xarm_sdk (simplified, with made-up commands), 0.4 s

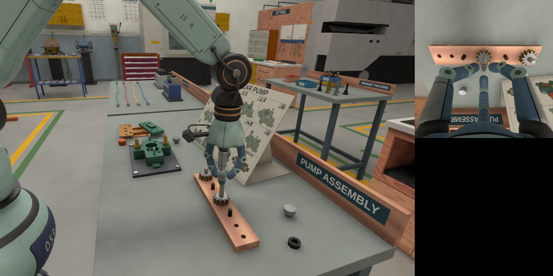R 477 -67 99, -1 1 -100, 49 87 0, 21, tips 0 -19 146, 16 9 146, -16 9 146. Base. Camera 263 -536 409, 32 87 -38, 94 -33 2
arm.set_servo_cartesian([477.4, -67.0, 98.7, 179.8, -0.6, 150.5])
arm.set_gripper_position(126)
arm.move_thumb(0.0, -18.6, 146.1)
arm.move_index(16.3, 9.5, 146.4)
arm.move_middle(-15.8, 9.0, 146.1)
base.move(0.0, 0.0, 0.0)

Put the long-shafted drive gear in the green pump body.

arm.set_servo_cartesian([477.5, -67.0, 64.7, 179.8, -0.6, 150.5])
arm.set_gripper_position(125)
arm.move_thumb(0.0, -18.4, 146.2)
arm.move_index(16.3, 9.1, 146.3)
arm.move_middle(-16.1, 9.1, 146.2)
base.move(0.1, 0.1, 0.0)
